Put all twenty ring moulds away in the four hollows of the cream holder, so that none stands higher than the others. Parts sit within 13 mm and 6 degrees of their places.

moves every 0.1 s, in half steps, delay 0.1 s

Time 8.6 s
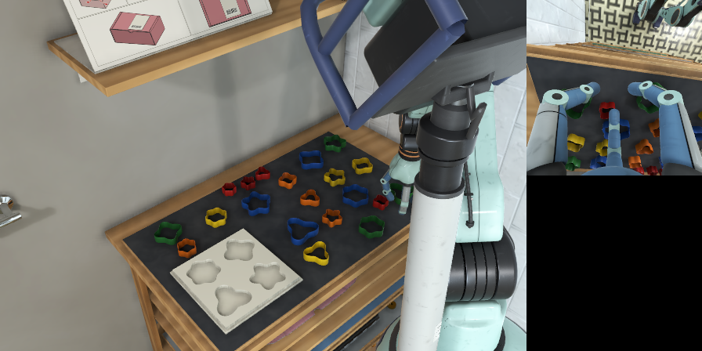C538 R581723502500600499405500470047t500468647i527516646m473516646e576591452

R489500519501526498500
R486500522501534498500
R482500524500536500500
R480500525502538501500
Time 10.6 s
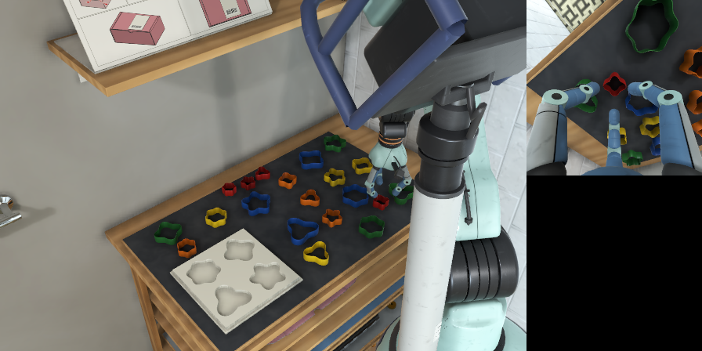C538 R571723516500600500408500540048t500467647i527516646m473516646e571596459

R499510502
R499514502
R500518500
R500520500
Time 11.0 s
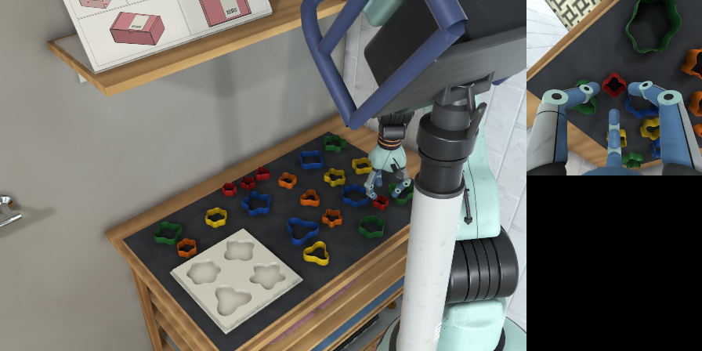C538 R571725517500600500408500540048t500467647i527516646m473516646e571597460

R500522500
R500522500
R500520500t500505500i496498500m504498500
R500516500
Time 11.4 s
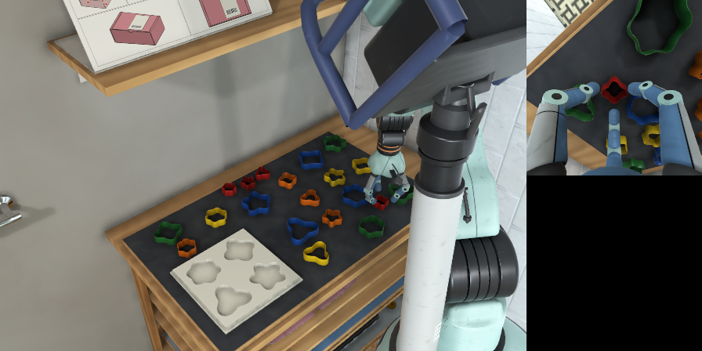C538 R571729517500600500408500540048t500467647i527516646m473516646e571600462

R500512500t500505500i496498500m504498500
R500506500t500505500i496498500m504498500
Rt500505500i496498500m504498500
R500502500t500500499i499499500m499500500
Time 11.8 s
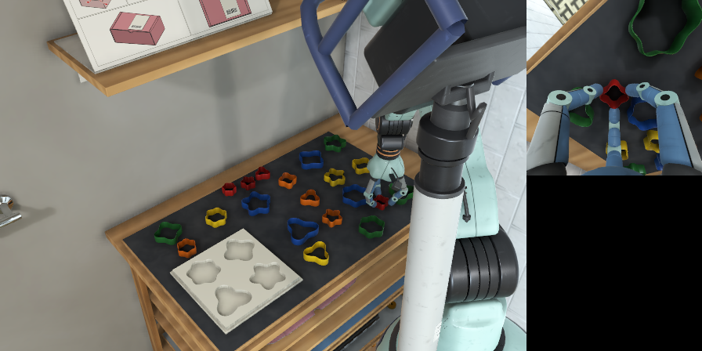C538 R571732517500600500408500540038t500473647i523514646m476514646e571601464

Rt500503498i496497498m504497498
Ri495497498m505496498
R500500500
Ri496499499
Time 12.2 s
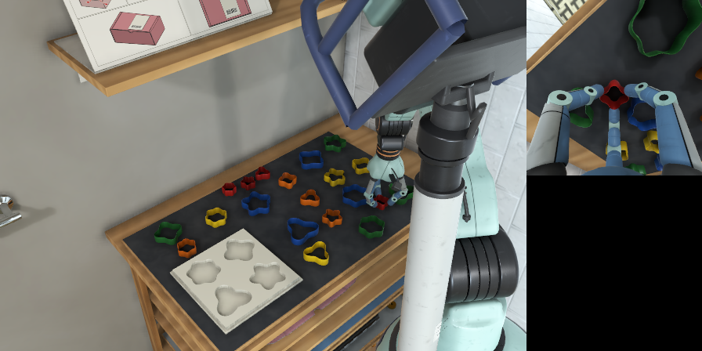C538 R571732517500600500408500540036t500474646i522513646m477513646e571601464

hold
hold
R500496500
R500490500
